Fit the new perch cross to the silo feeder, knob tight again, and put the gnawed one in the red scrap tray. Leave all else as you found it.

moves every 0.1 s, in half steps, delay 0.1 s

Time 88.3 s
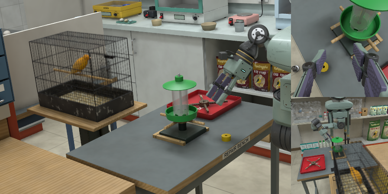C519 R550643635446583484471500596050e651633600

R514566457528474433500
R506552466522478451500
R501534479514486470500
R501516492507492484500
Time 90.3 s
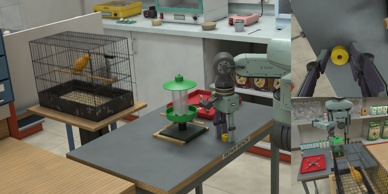C519 R554671625500600500452500588036e642618606

hold
hold
hold
hold
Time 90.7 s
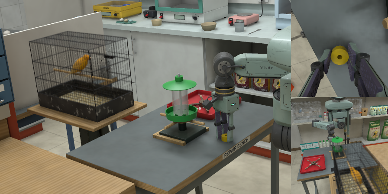C519 R554671625500600500452500588030e642618606

hold
R500474500500498500500
R498446501500492500500
R497412503500470500500
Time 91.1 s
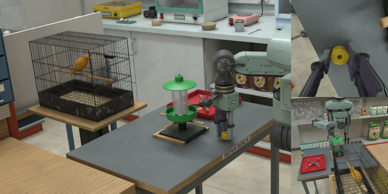C519 R553668625500600500451500587030e642618606

R495388504500446500500e485432492
R494376502500430500500e478428492
R493366501502420499500e470442499
R490366503500414500500e463438497
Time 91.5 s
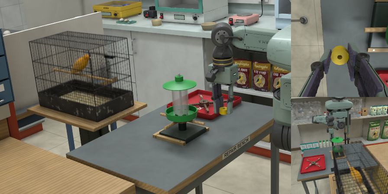C519 R552643625499600500419500559030e639606605

R484374508499414498500e454446504
R467386517502408499500e432468525
R445410527502402499500e421464524
R419450541500404497500e404470528
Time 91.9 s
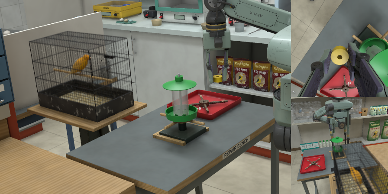C519 R547617628499600500400499497030e628596607

R400474549502404499500e387488536
R393494552501408502500e386502535
R403506549503420500500e400504523
R427506537503440500500e423502514
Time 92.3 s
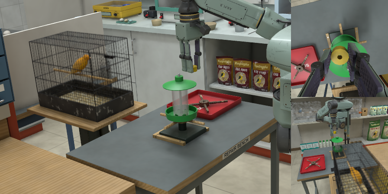C519 R527612638500600499425499434030e606592614

R451506525503460500500e450502508
R476504515501480502500e476500502
R491504505501494502500e493502501
hold
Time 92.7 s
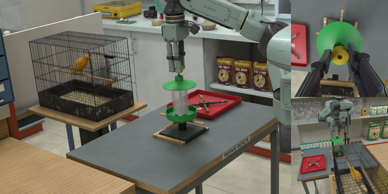C519 R518612642500600499444500417030e594592615

hold
R501508502
R503514503
R503518503
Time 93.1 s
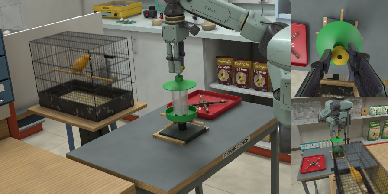C519 R518614642500600500444500417030e594592616

R500516500
R500510500
hold
hold
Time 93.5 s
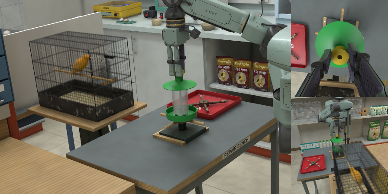C519 R518616642500600500444500417030e595594616

R500502500500548500500
R500502500500596500500
R500502500500616500500
R501502502500618500500
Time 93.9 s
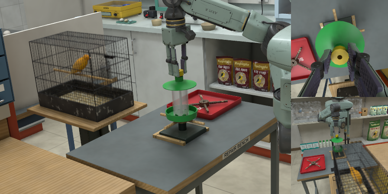C519 R518616642500600500413500450030e596592615

R501502502500618500500e509468482
R501502502500620500500
R501502502500616500500e504490492
R501502502500618500500
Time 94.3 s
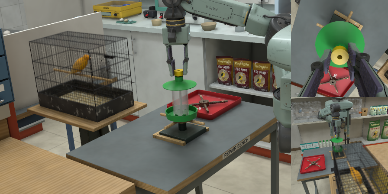C519 R518616642500600500406500534030e597586612

R501502502500620500500e501502502
R501502502501618502500
R501502502500618500500e503504503
R501502502500620500500
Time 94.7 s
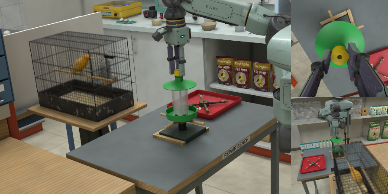C519 R518616642500600500466500594030e597585611

R501502502500616500500e501506502
R501502502500616500500e501508504
R501502502500620500500e501508504
R501502502500620500500e503500500
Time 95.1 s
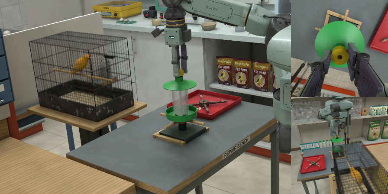C519 R518616642500600500550500587030e597586612

R501502502500620500500e501502502
R501502502500620500500e502498499
R501502502500618500500e502502499
R503502500500618500500e502500499
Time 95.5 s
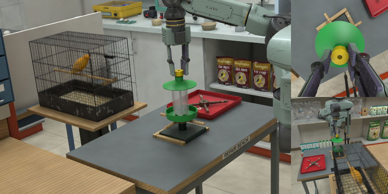C519 R518616642500600500599500516030e597585612

R503502500500616500500e503502500
R503502500500620500500e503498500
R503502500500616500500e501502502
R503502500500616500500
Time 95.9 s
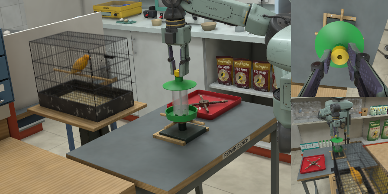C519 R518616642500600500577500436030e597585611

R503502500500618500500e505482488
R501502502500610500500e502494496
R501502502500570500500
hold
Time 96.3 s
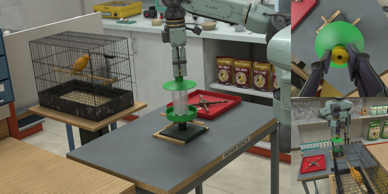C519 R518616642500600500506500400030e597583610

hold
R500500500500500500500
hold
R500502500500500500510
R500502500500500500507
hold
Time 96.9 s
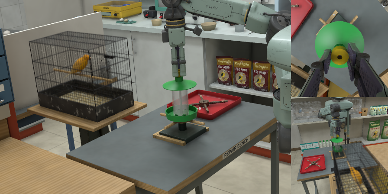C519 R518616642500600500501500400030e597583610

R500498500
R500498500501490502500
R500500500501450502500e500518513
R500500500500406500500
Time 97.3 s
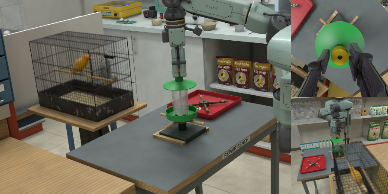C519 R518616642500600500504500400037e597583610

R500500500499386498500
R500500500502380499500
R500500500502382499500
R500500500500380500500
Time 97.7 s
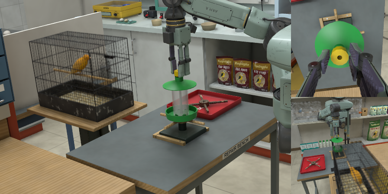C519 R518616643500600500572500431037e597589614

R500502500500382500500
R500502500500380500500
R499500498500380500500
R500500500500382500500e495508504
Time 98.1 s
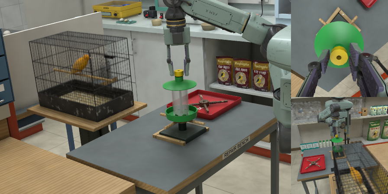C519 R518616642500600500599500513037e595595617

R500500500502382499500e499498498
R500500500502380499500e502498499
R500500500500380500500e500500500
R500500500500380500500e500500500
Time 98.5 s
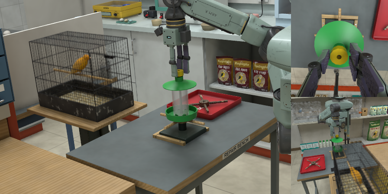C519 R518616642500600500554500584037e595596617

R500500500500380500500e500500500
R500500500500380500500e500498500
R500500500500378500500e500498500
R501500502500380500500e500498500
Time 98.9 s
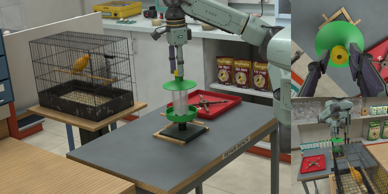C519 R518616642500600500468500595037e595596617

R500500500500380500500e500500500
R500500500502382499500e499500498
R500500500502382499500e499500498
R500498500500382500500e502498499
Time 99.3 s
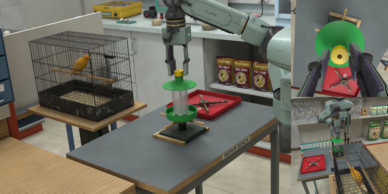C519 R518616642500600500406500535037e595596617

R500498500500380500500e500498500
R500500500500382500500e500500500
R500502500500382500500e500500500
R500500500500388500486e500500500
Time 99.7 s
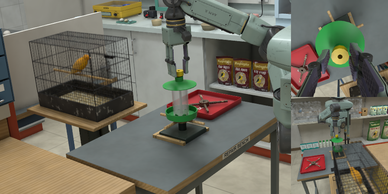C519 R518616642500600500414500450037e595596617

R500500500500428500500
R500500500500472500500
hold
hold
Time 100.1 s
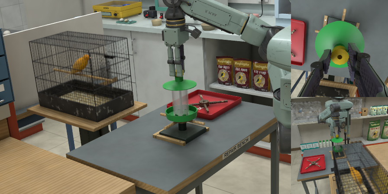C519 R518616642500600500452500413030e594596617

hold
R500500500500510500490
R500500500500550500500
R500500500500594500500
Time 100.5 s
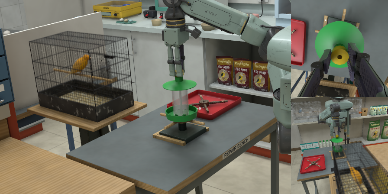C519 R518616642500600500450500414030e594596617

R500500500500616500500
R500500500500620500500e509468482
R501500502500620500500
R501500502500618500500
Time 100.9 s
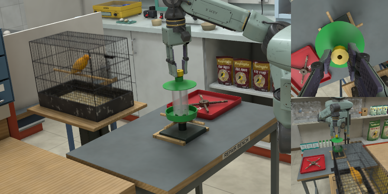C519 R518616642500600500404500474030e596591615

R501500502500620500500
R500500503500622500500e502486493
R500500503500622500500
R501500502500622500500e498500501
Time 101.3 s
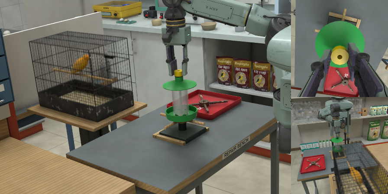C519 R518616642500600500418500557030e597586612

R501502502500622500500e501504502
R501502502500620500500e501508504
R501502502500622500500
R501502502500618500500e501502502
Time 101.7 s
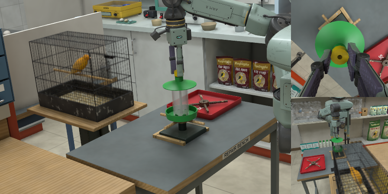C519 R518616642500600500494500600030e597586612

R501502502500618500500e503502500
R501502502500620500500e501506502
R501502502500620500500e503500497
R501502502500618500500e501502502
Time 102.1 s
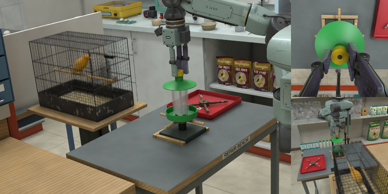C519 R518616642500600500573500568030e597585611

R501502502500622500500e503504503
R503502500500618500500e500504503
R503502500500620500500e503502500
R503502500500622500500e503502500
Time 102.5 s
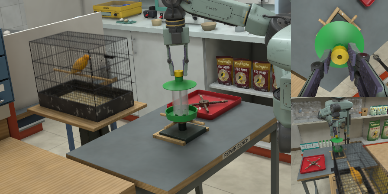C519 R518616642500600500599500487030e597586612

R503502500501620502500e503500500
R503502500501620502500e504500499
R503502500501620502500
R501502502500612500500
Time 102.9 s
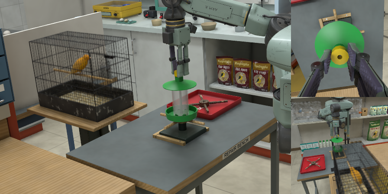C519 R518616642500600500553500415030e597585611

R500502500500570500500
R500502500500524500500
R500502500500504500500
hold
